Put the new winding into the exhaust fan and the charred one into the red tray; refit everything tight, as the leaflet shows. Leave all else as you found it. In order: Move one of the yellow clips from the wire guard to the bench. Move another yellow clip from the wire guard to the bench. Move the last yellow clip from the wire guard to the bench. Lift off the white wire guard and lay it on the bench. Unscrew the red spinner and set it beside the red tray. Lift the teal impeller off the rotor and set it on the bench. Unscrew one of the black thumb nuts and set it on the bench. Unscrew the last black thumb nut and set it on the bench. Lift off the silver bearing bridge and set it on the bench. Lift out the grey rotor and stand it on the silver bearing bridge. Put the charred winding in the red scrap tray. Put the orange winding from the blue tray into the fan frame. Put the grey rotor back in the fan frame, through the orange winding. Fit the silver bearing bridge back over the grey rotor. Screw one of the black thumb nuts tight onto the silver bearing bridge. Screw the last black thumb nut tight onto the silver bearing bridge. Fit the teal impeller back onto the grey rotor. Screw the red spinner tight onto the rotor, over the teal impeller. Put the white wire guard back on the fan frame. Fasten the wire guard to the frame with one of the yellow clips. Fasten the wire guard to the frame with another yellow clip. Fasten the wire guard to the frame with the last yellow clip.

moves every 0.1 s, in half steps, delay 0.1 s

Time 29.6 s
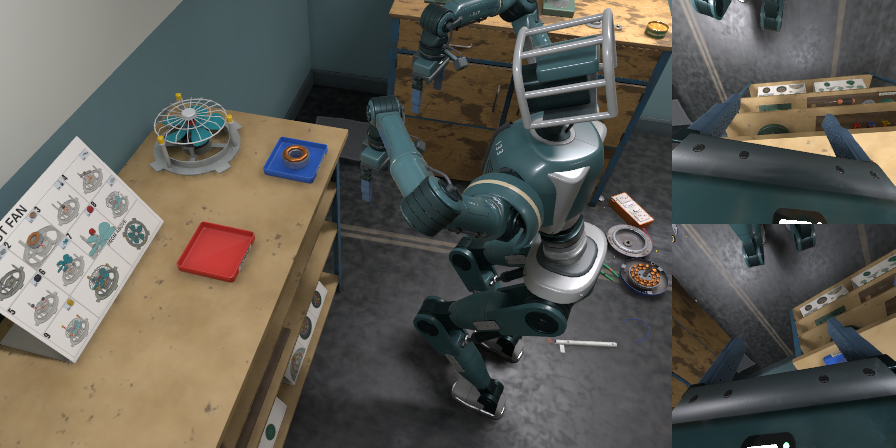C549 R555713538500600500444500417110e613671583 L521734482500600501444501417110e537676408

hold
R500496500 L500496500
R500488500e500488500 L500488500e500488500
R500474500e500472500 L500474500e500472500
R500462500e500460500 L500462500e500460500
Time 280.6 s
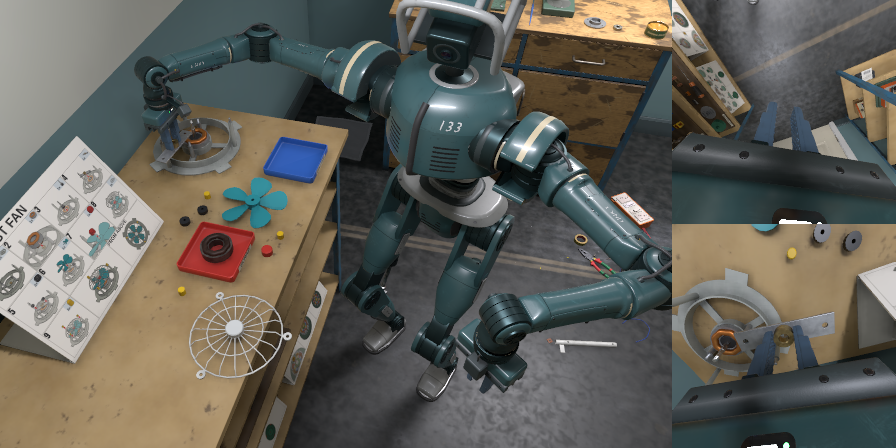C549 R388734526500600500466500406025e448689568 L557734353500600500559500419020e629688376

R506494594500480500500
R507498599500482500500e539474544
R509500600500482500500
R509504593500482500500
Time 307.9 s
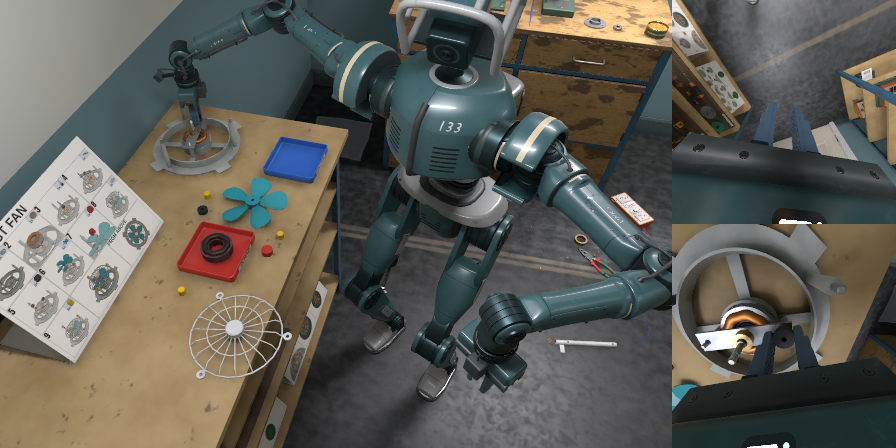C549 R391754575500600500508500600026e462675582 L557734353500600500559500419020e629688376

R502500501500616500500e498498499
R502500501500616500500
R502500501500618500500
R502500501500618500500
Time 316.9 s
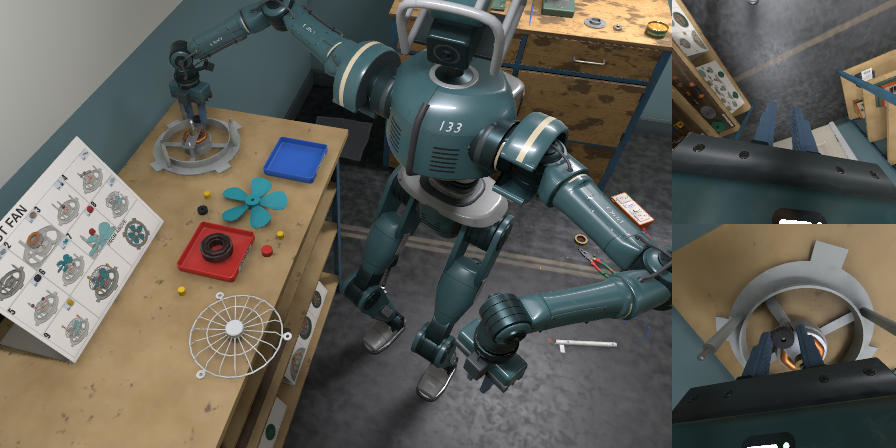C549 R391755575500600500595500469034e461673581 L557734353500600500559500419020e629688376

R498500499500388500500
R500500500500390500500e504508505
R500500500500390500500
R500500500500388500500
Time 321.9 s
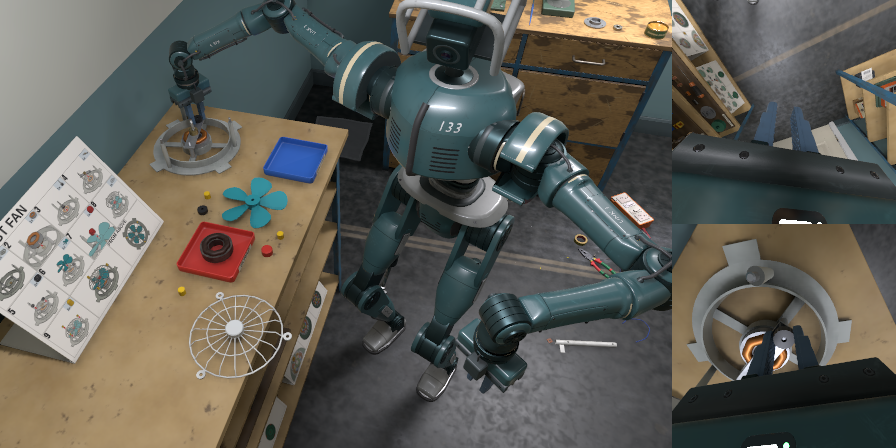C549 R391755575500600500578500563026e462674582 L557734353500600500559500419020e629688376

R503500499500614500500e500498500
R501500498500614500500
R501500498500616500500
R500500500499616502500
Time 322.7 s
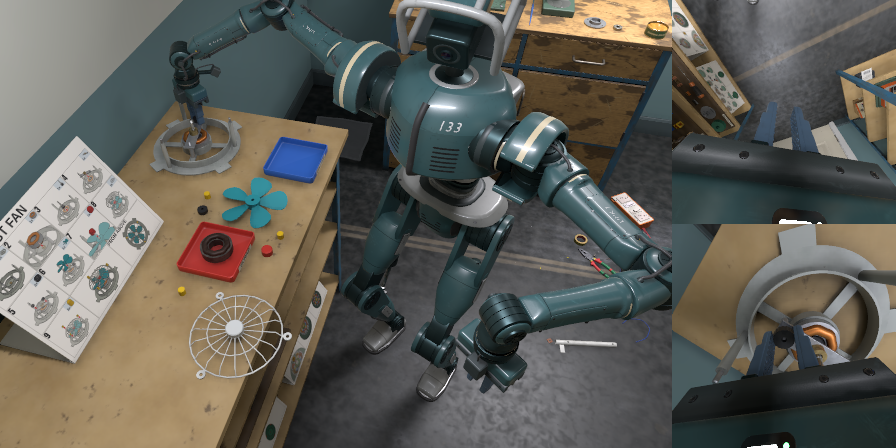C549 R391755575500600500560500420027e461672581 L557734353500600500559500419020e629688376

R500500500500508500500
hold
hold
R498500499500502500511
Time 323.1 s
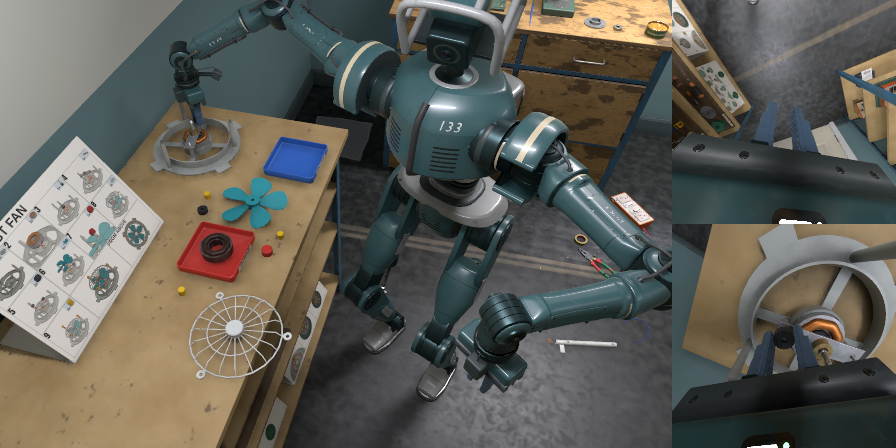C549 R391755575500600500549500413026e461672580 L557734353500600500559500419020e629688376

hold
hold
hold
R500498500
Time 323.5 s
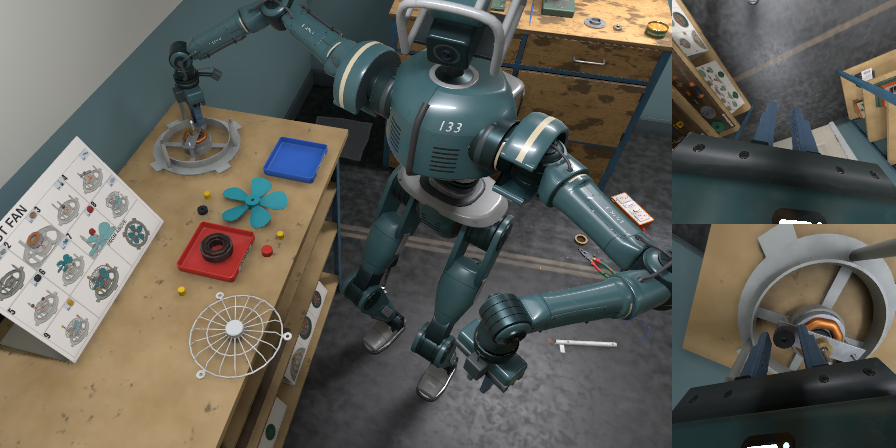C549 R391755575500600500548500412037e461672580 L557734353500600500559500419020e629688376

R500484500e509498505
R500468500500498500500e514494508
R502450497500484500500
R501440494500468500500
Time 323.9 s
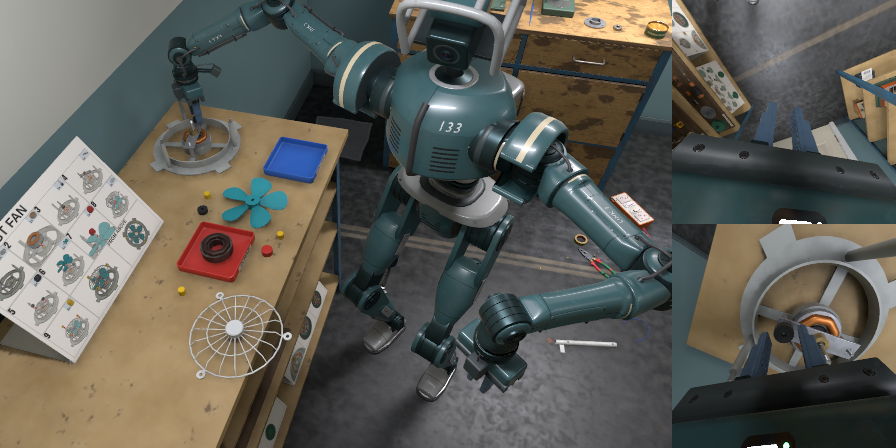C549 R391751575500600500549500413037e462671581 L557734353500600500559500419020e629688376

R503442483498460499500
R504452472498460499500
R508468458500460500500
R509480445500460500500
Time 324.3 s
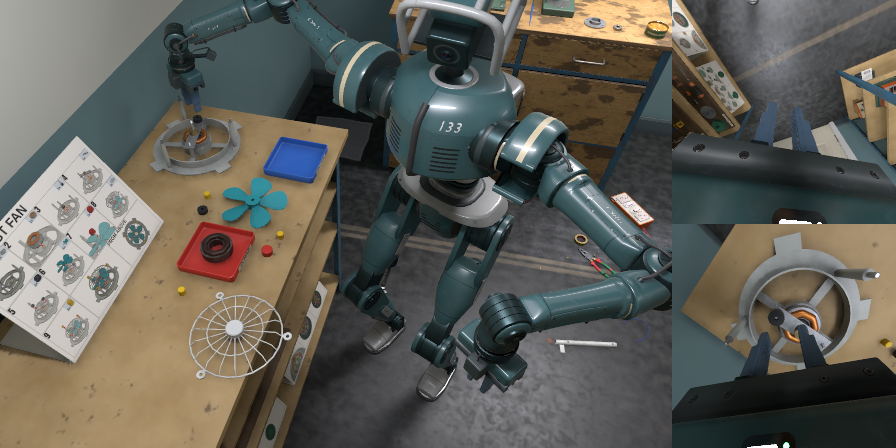C549 R392739571500600500571500430037e464668582 L557734353500600500559500419020e629688376

R512490435500460500500
R511498430500460500500
R512506428500460500500
R513510426498460499500
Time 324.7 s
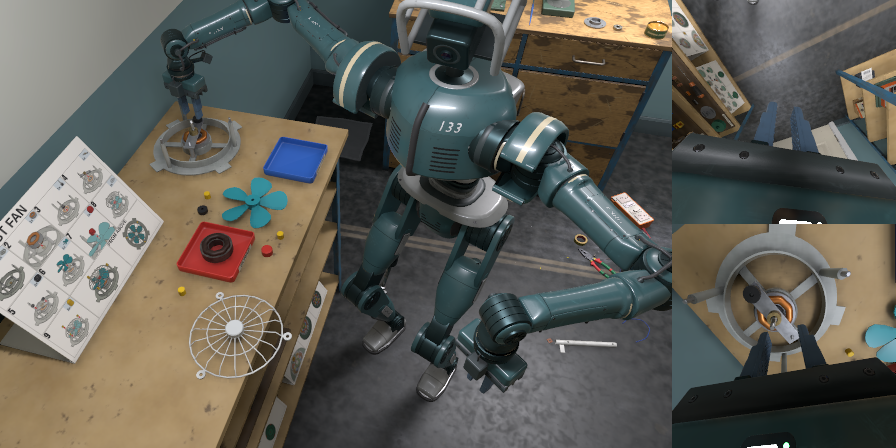C549 R394738557499600500589501454037e464667582 L557734353500600500559500419020e629688376

R513514426498458499500
R512516428500460500500
R513520429500460500500
R513522429500460500500
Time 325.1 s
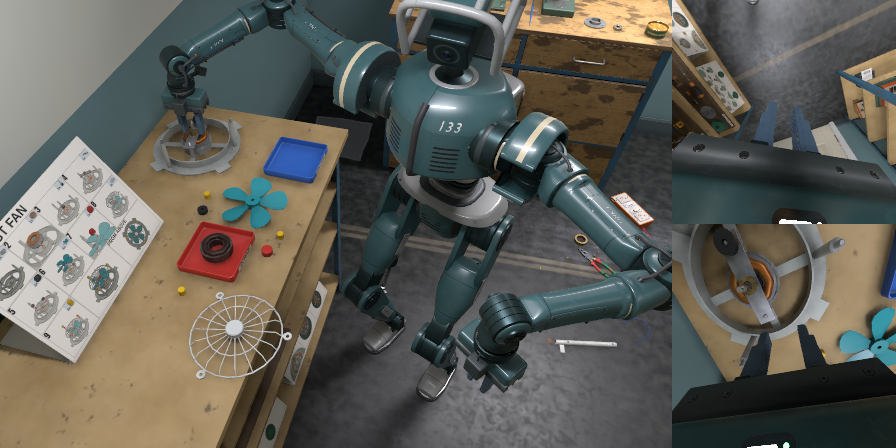C549 R397741542500600500598500481037e461671580 L557734353500600500559500419020e629688376

R512522428500460500500
R512524428500460500500
R512524431498460499500
R512524431498460499500
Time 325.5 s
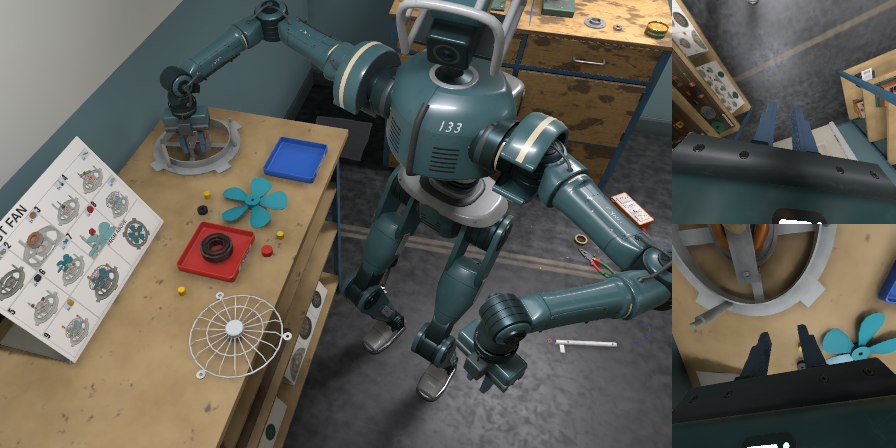C549 R399745527500600500599500511037e456678577 L557734353500600500559500419020e629688376

R512524431500460500500
R512524428500460500500
R512524428500460500500
R512524428500460500500
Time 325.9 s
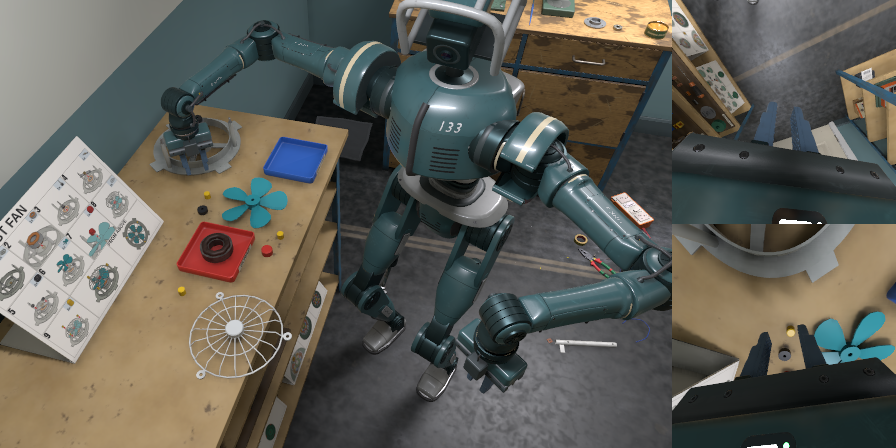C549 R402750512500600500592500539037e450689571 L557734353500600500559500419020e629688376

R514528425500460500500
R512530424500460500500e478552450
R510534439500460500500e482540455
R507530460500454500500e489524471
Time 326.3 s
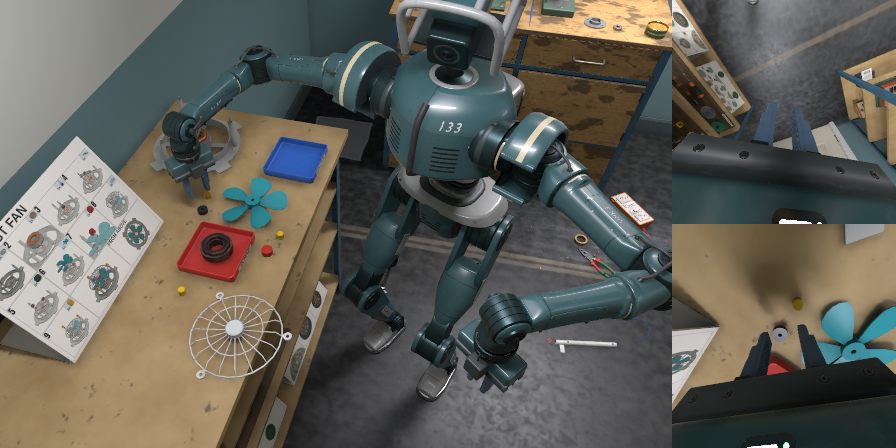C549 R404756497500600500577500564037e445701562 L557734353500600500559500419020e629688376

R504520481500432500500
R501508494500408500500
R500500500498394499500
R500500500498390499500
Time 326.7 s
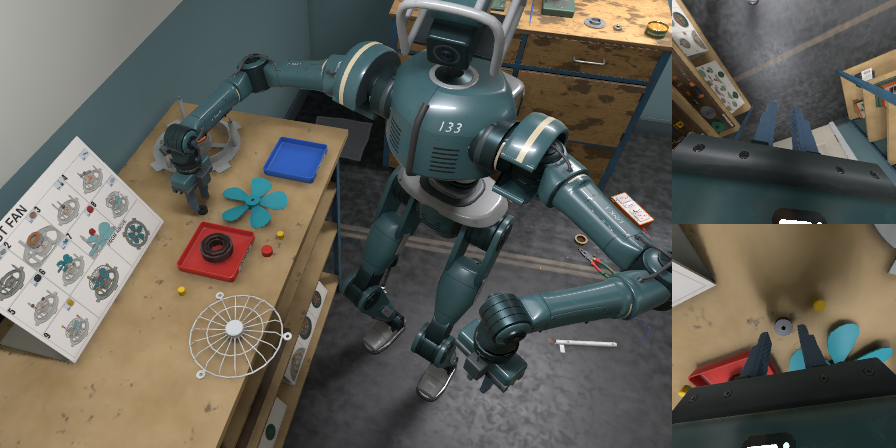C549 R405760493500600501533499594037e444704557 L557734353500600500559500419020e629689376

R500500500500388500500
R500500500500390500500
R500500500500390500500
R499500502498390499500
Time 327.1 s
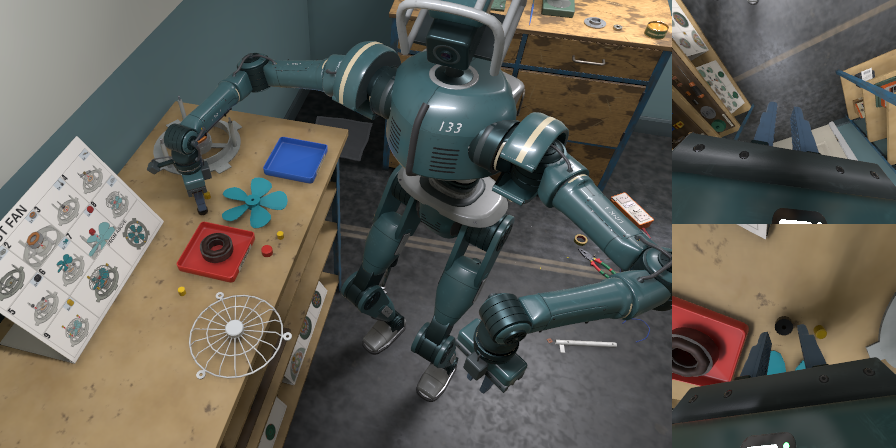C549 R405760493500600501456500590037e443704558 L557734353500600500559500419020e629689376

R500500500498388499500
R500500500500390500500
R500500500500390500500
R500500500500390500500
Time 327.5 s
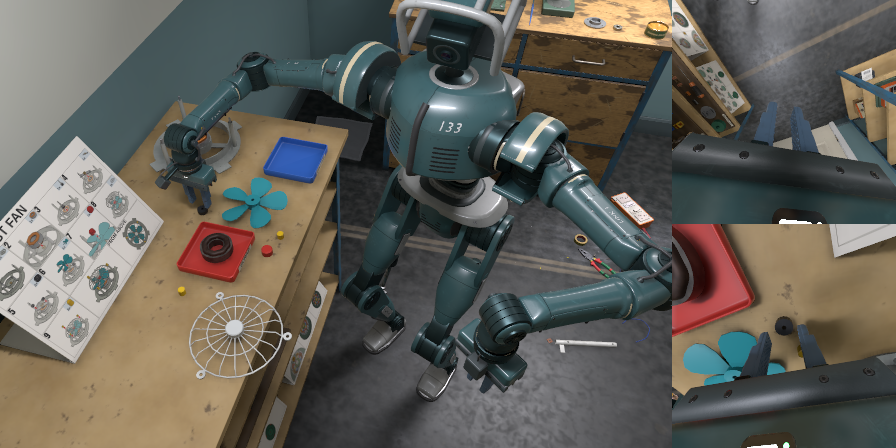C549 R405760493500600500405500531037e443703558 L557734353500600500559500419020e629689376

R500500500498390499500
R500500500498390499500
R500500500500388500500
R500500500500390500500
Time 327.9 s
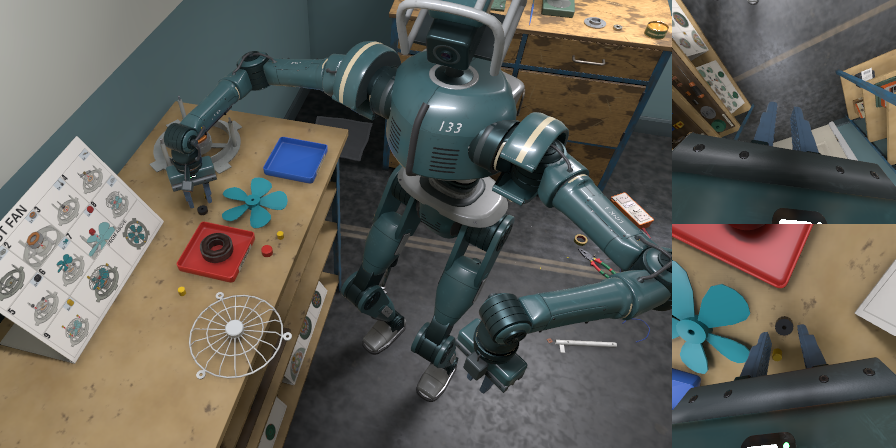C549 R405760493500600500411500454037e443702558 L557734353500600500559500419020e629689376

R500500500500390500500
R500500500500396500500
R500500500500432500500
hold
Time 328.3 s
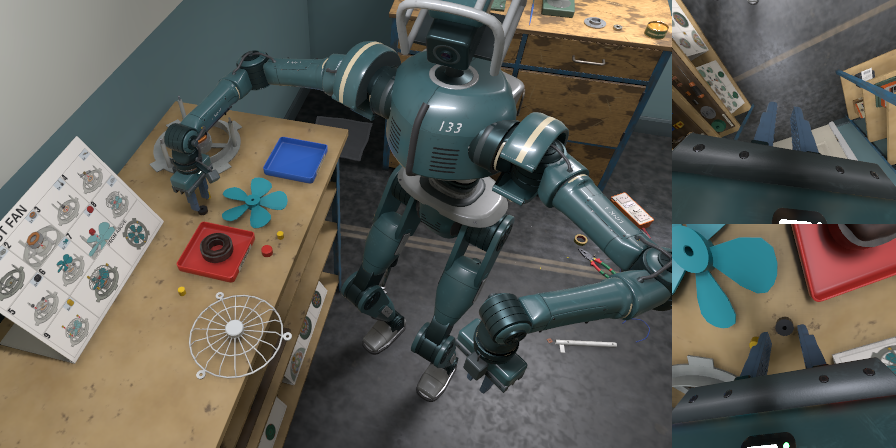C549 R405760493500600500466500406037e443702558 L557734353500600500559500419020e629689376

hold
hold
R500500500500456500500
R500502500498418499500
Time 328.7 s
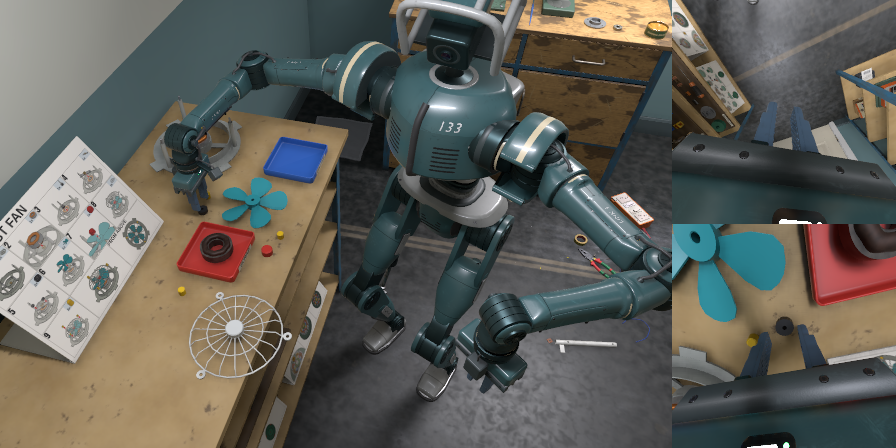C549 R405760493500600500472500404037e443702558 L557734353500600500559500419020e629689376

R500510500498434499500
R500520500
R500518500
hold
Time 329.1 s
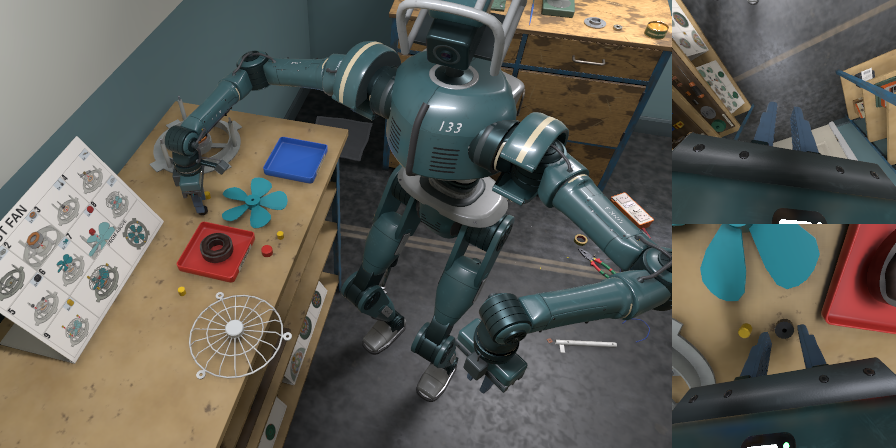C549 R405762493500600500510499400037e443702558 L557734353500600500559500419020e629689376

hold
hold
R500508500502500501500
R501516498
R503522499
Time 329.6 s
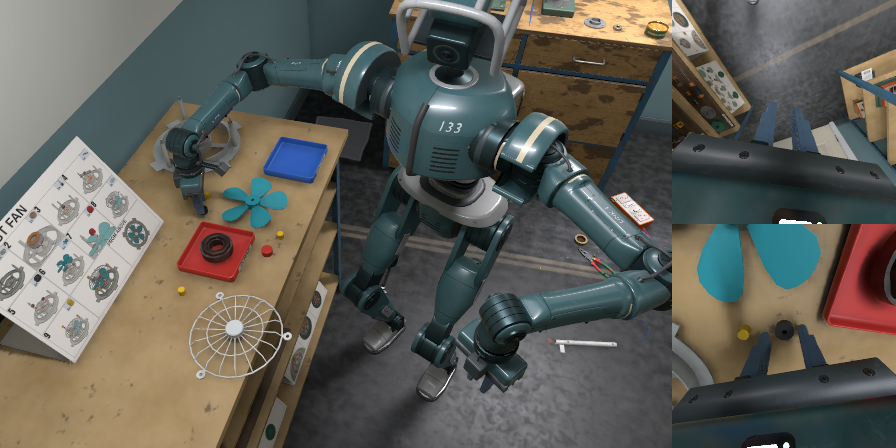C549 R405764493500600500509500400037e443703558 L557734353500600500559500419020e629689376

R500522500
R499516502
R500508500
hold
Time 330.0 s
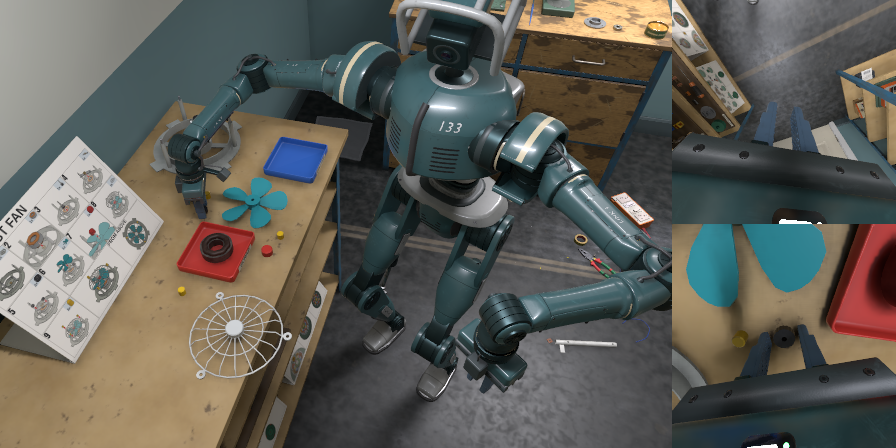C549 R405767493500600500509500400037e444704557 L557734353500600500559500419020e629689376

hold
R500500500499500502463
hold
R500500500500500500500
hold
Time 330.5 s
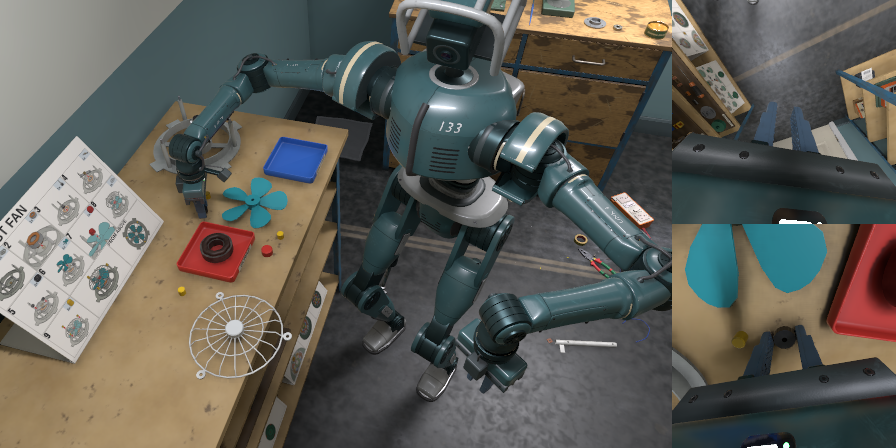C549 R405768493499600500509500400027e444704558 L557734353500600500559500419020e629689376

R500498500
R500492500
R499484502
R494472515
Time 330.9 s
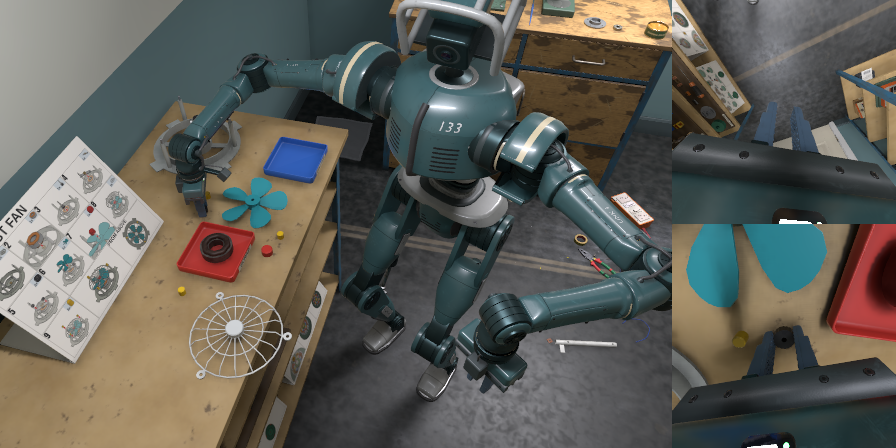C549 R405767493500600500509500400025e444704558 L557734353500600500559500419020e629689376

R489460535
R482458563
R477462584
R474468589
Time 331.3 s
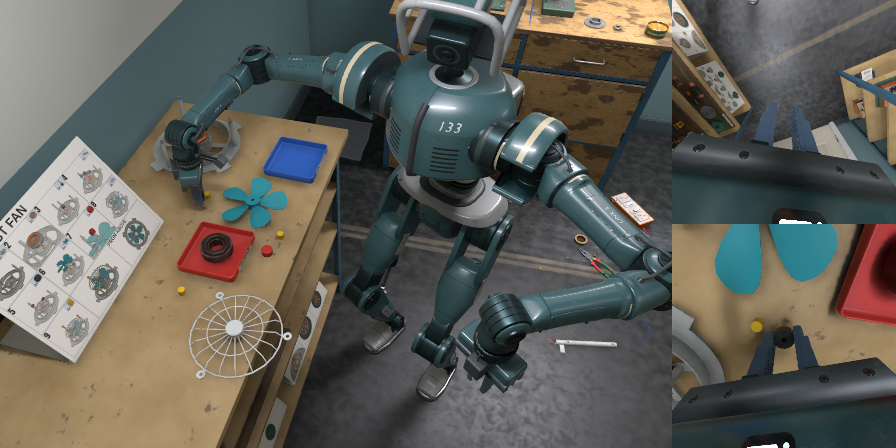C549 R403760500499600500509500400025e445699563 L557734353500600500559500419020e629689376

R476472585
R476474581
R476474581
R476474581
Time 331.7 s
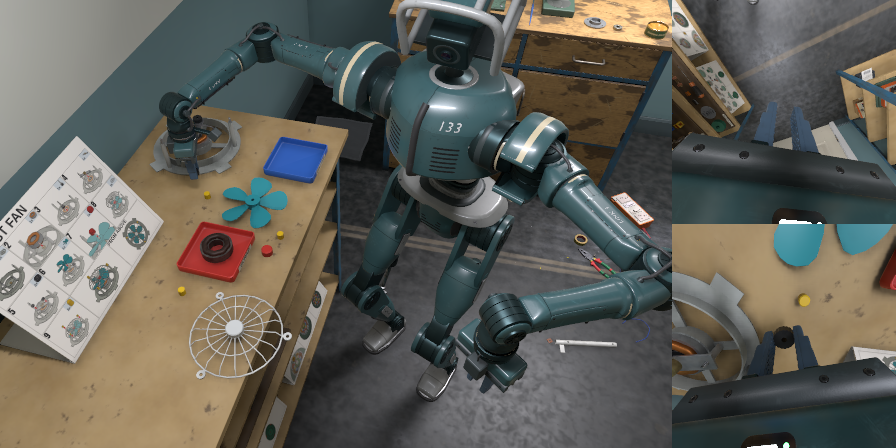C549 R398754518500600500509500400025e450688572 L557734353500600500559500419020e629689376

R477474584
R476472590
R475474592
R478484577
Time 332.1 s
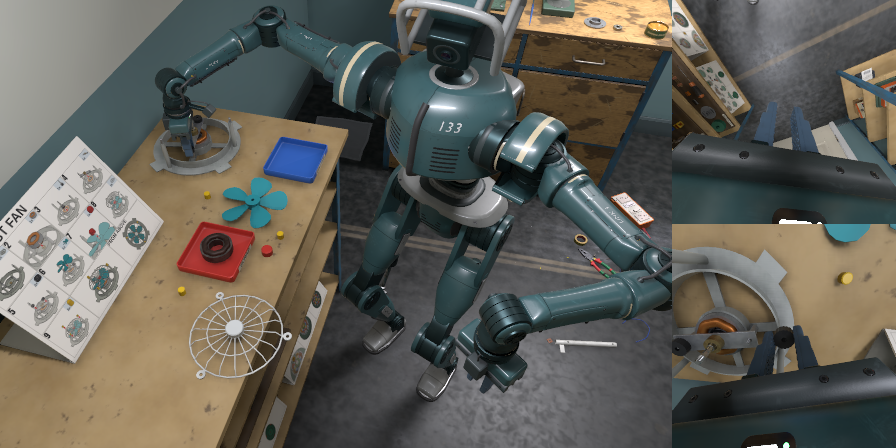C549 R393748536500600500509500400025e455680577 L557734353500600500559500419020e629689376

R484496555
R492512530
R497522510
R500518500
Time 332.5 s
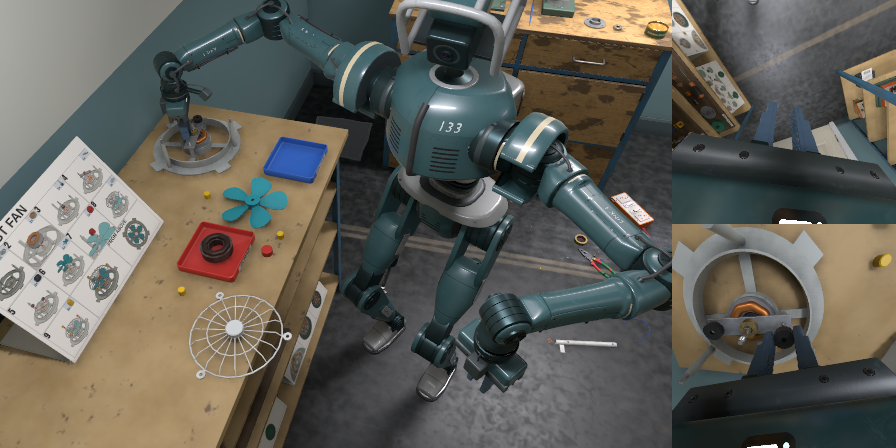C549 R390747548500600500509500400025e457677578 L557734353500600500559500419020e629689376

hold
hold
hold
R499504497
R499510497
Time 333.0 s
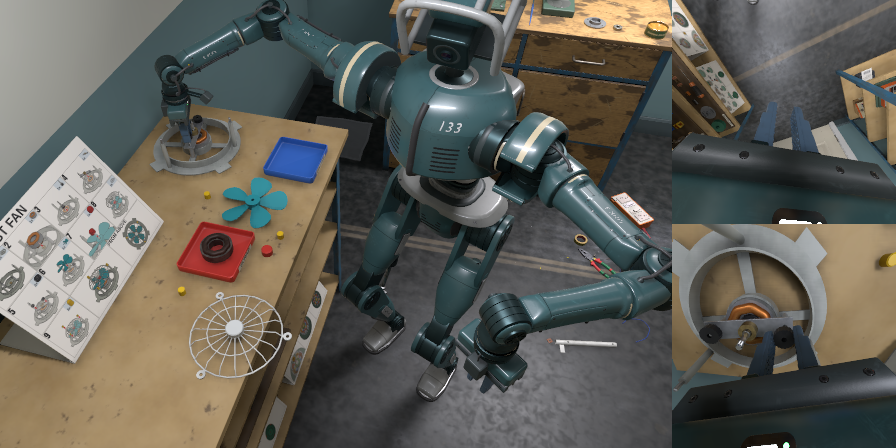C549 R390749548500600500509500400025e457678578 L557734353500600500559500419020e629689376

R500512500
R500510500
R500510500
R500512500
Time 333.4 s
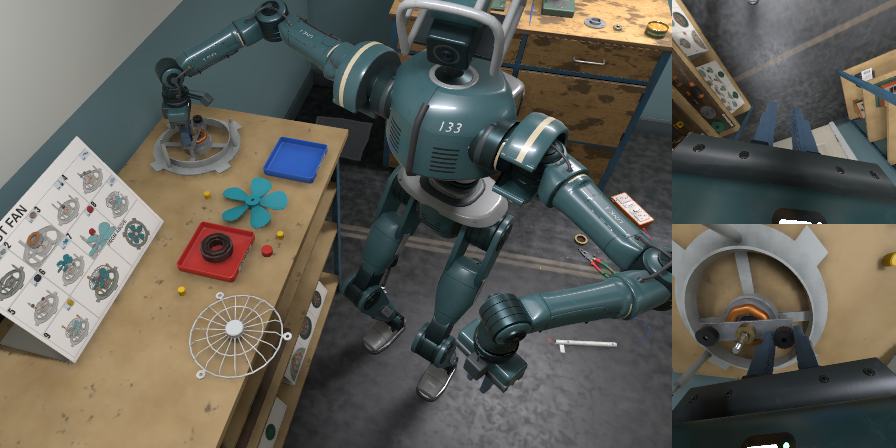C549 R389751548500600500509500400025e457678578 L557734353500600500559500419020e629689376

hold
hold
hold
R500504500
R500508500500508500500
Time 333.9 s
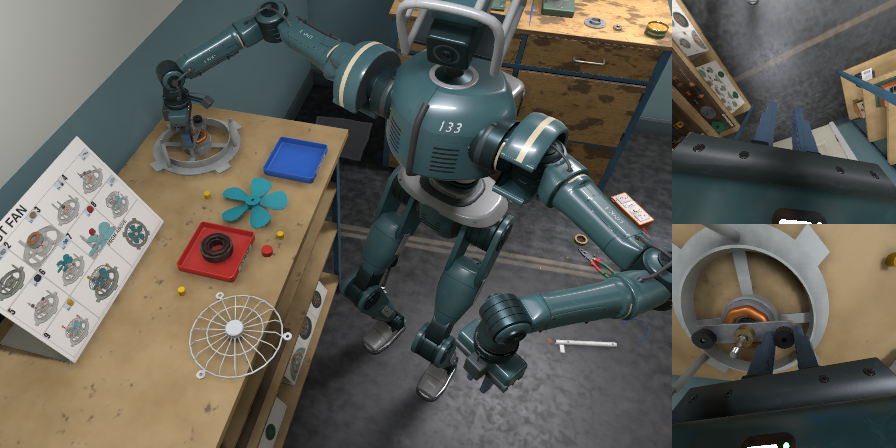C549 R389753548500600500509500400025e456679578 L557734353500600500559500419020e629689376

R500508500498548499500
R500502500498590499500
R500502500500612500500
R500502500500616500500e502508504
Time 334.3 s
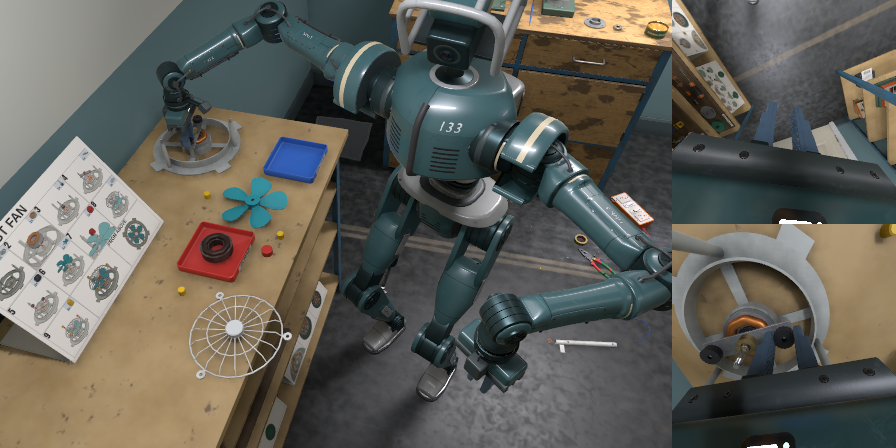C549 R390754548500600500477500403025e456679577 L557734353500600500559500419020e629689376

R500502500498616499500
R500502500498616499500
R502502501500616500500
R502502501500616500500
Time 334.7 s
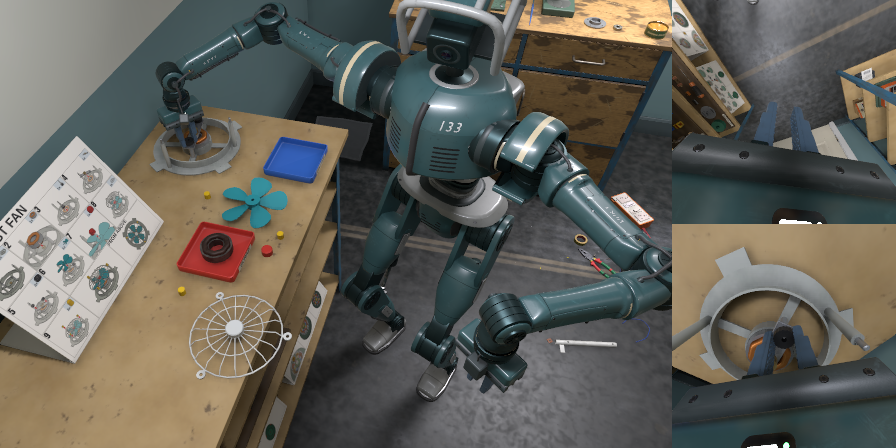C549 R389754548500600500413500451025e456680577 L557734353500600500559500419020e629688376

R502502501500616500500
R502502501500616500500
R502502501500618500500
R502502501500618500500
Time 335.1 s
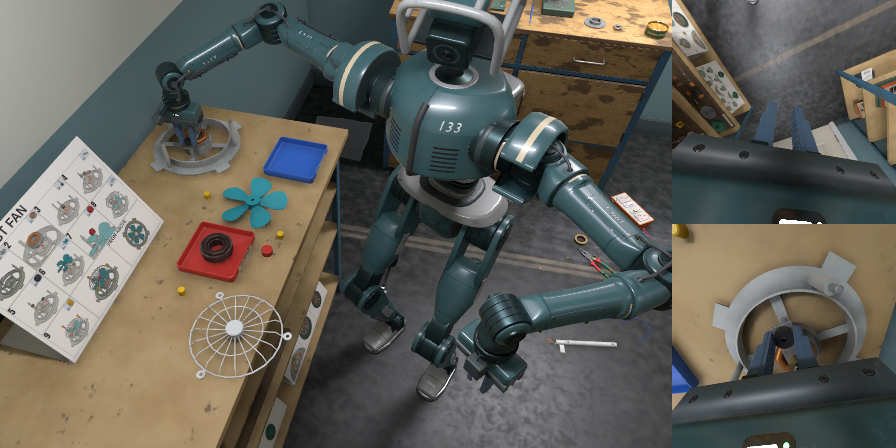C549 R389754548500600500405500531025e456680577 L557734353500600500559500419020e629688376

R503502502500616500500
R503502502500616500500
R503502502500616500500
R504502500500616500500
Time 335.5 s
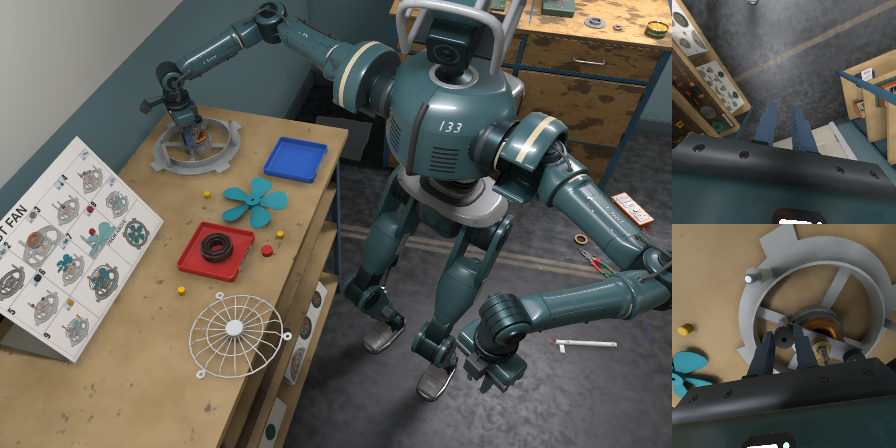C549 R389754548500600499460501592025e456679577 L557734353500600500559500419020e629688376

R504502500501616498500
R504502500501616498500
R504502500501616498500
R503502499501616498500
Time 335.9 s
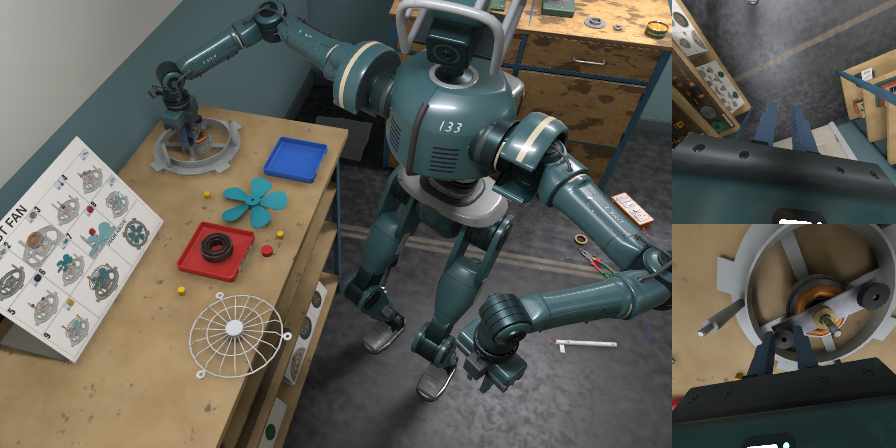C549 R389754548499600500541501591025e456678577 L557734353500600500559500419020e629688376

R503502499500616500500
R503502499498616499500e501506503
R503502499498616499500
R503502499498616499500
